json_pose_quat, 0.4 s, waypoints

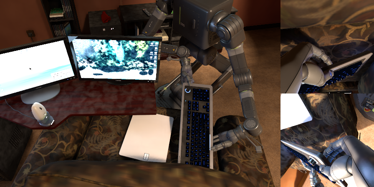R 198 198 709, 33 94 1, 5 -1 -100, 10, tips 18 34 124, 24 60 125, 7 58 125, -10 43 56, -22 42 51. L 322 530 602, 98 -20 -7, 12 26 96, 8, tips 15 -38 124, 22 -61 125, 4 -62 125, -12 -62 122, -27 -60 109. Camera 894 733 1515, -37 -58 -73, -84 54 1
{"right": {"position": [0.198, 0.198, 0.709], "rotation": [0.697, -0.697, 0.100, -0.136], "gripper": 0.010, "thumb": [0.018, 0.034, 0.124], "index": [0.024, 0.060, 0.125], "middle": [0.007, 0.058, 0.125], "ring": [-0.010, 0.043, 0.056], "little": [-0.022, 0.042, 0.051]}, "left": {"position": [0.322, 0.530, 0.602], "rotation": [0.583, 0.496, 0.538, 0.352], "gripper": 0.008, "thumb": [0.015, -0.038, 0.124], "index": [0.022, -0.061, 0.125], "middle": [0.004, -0.062, 0.125], "ring": [-0.012, -0.062, 0.122], "little": [-0.027, -0.060, 0.109]}}

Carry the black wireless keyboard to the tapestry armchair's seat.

{"right": {"position": [0.197, 0.201, 0.675], "rotation": [0.700, -0.694, 0.128, -0.110], "gripper": 0.000, "thumb": [0.015, 0.067, 0.107], "index": [0.020, 0.043, 0.118], "middle": [0.005, 0.038, 0.114], "little": [-0.021, 0.041, 0.051]}, "left": {"position": [0.313, 0.536, 0.560], "rotation": [0.536, 0.535, 0.574, 0.310], "gripper": 0.000, "thumb": [0.019, -0.071, 0.106], "index": [0.020, -0.043, 0.118], "middle": [0.005, -0.052, 0.121], "ring": [-0.012, -0.056, 0.120], "little": [-0.027, -0.057, 0.108]}}
